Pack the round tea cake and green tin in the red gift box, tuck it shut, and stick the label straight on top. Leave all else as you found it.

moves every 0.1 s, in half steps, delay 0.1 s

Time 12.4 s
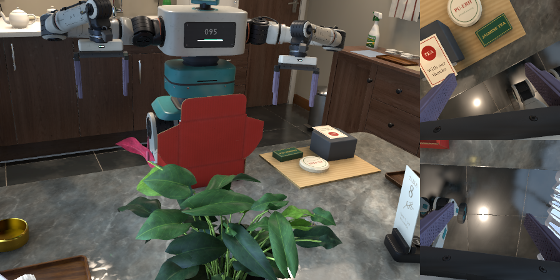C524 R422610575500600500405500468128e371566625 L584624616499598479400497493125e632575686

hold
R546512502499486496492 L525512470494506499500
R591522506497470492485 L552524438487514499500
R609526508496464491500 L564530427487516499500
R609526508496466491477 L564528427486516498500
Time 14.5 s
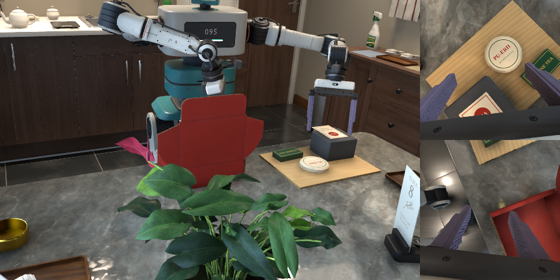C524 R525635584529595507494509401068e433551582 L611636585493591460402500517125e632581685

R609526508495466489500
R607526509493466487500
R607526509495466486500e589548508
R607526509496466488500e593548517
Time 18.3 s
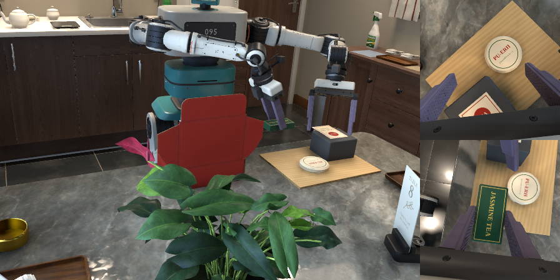C524 R566631585539591517542499409051e466562584 L611636585493591460402500517125e632581685

R430498491500536500500e423466489
R430500491502536499500e425466495
R430500491503536500500
R429500490501538502500
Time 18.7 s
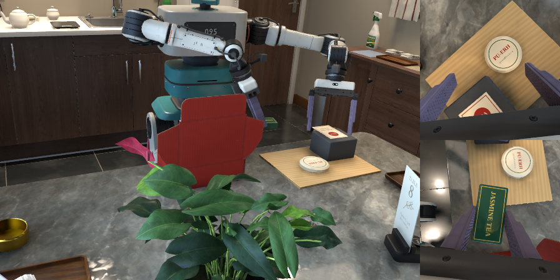C524 R550630582543590506514500401051e449554581 L611636585493591460402500517125e632581685

R431502486501538502500
R432504480501536502500
R435504475501536502500e451478511
R437504471501538502500e455478513
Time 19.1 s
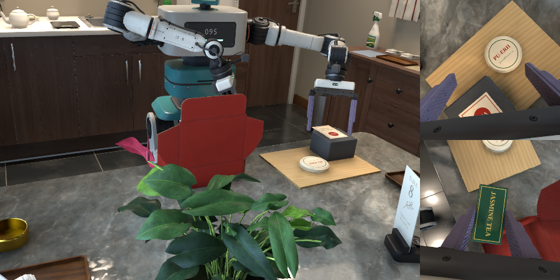C524 R535630579542590494486500401051e435549583 L611636585493591460402500517125e632581685

R438506465501538502500e458484513
R440508461500538500500
R443510458500536500500
R443510455501536502500 L496504498
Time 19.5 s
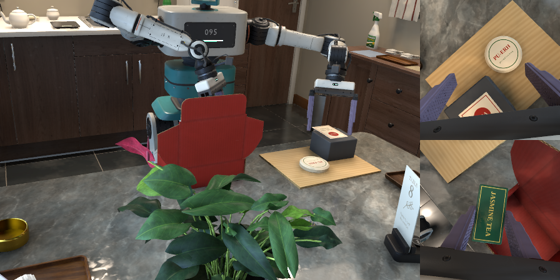C524 R523632572539590484461500408051e425545585 L611636585493591460402500517125e632582685

R443510455501538502500 L475524489e498500487
R443510455498538501500 L453548479e492514469
R442510453498538501500 L451560473e490524465
R443510455500538500500 L464566474
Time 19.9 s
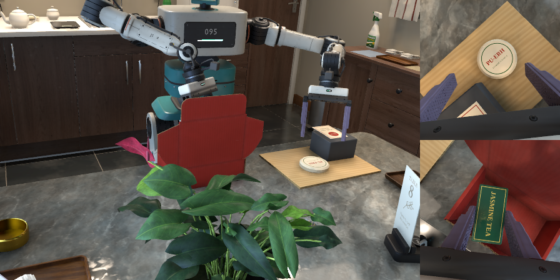C524 R509634561532591472434500425051e418546587 L604643581493591460402500517125e631583681

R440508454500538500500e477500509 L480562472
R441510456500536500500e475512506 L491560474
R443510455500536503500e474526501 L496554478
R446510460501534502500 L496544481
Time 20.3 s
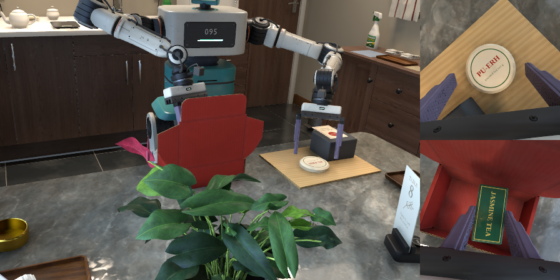C524 R496636551523591465416501446051e412547589 L600657576493591460402500517125e628589674

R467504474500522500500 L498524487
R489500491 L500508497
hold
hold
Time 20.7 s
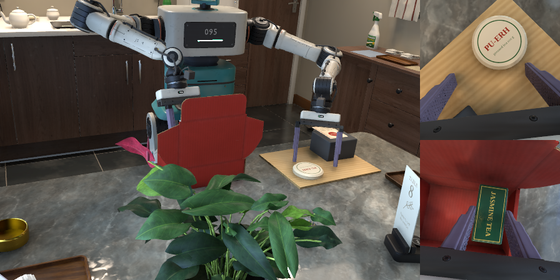C524 R490637546518591462409500458051e409550589 L600661574493591460402500517125e627591672

L500472510
L498446514
L488450497
L475472471
